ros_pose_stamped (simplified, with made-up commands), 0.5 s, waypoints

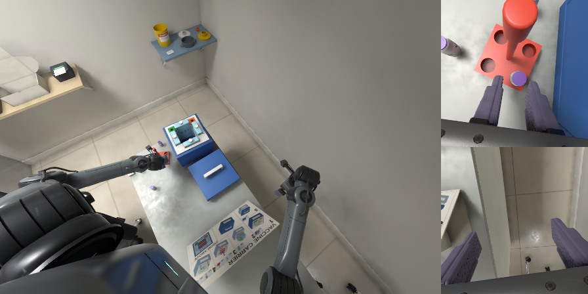R 521 -121 220, 1 3 -100, 97 -24 1, 94. L 262 526 84, 21 37 -91, 88 -48 1, 32. Base. Camera 209 37 1002, 34 26 -91, 61 -80 0
right_pose: {position: {x: 0.5214, y: -0.1205, z: 0.2204}, orientation: {x: -0.787, y: -0.617, z: -0.015, w: 0.008}}
right_gripper: {position: 0.0940}
left_pose: {position: {x: 0.2623, y: 0.5264, z: 0.0837}, orientation: {x: -0.838, y: -0.500, z: -0.189, w: 0.108}}
left_gripper: {position: 0.0318}
base: {forward: 0.0000, left: 0.0000, turn_left: 0.000}

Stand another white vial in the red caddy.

right_pose: {position: {x: 0.5209, y: -0.1207, z: 0.2202}, orientation: {x: -0.787, y: -0.617, z: -0.015, w: 0.007}}
left_pose: {position: {x: 0.1658, y: 0.4823, z: 0.1074}, orientation: {x: -0.839, y: -0.499, z: -0.187, w: 0.107}}
left_gripper: {position: 0.0478}
base: {forward: 0.0000, left: 0.0002, turn_left: -0.001}
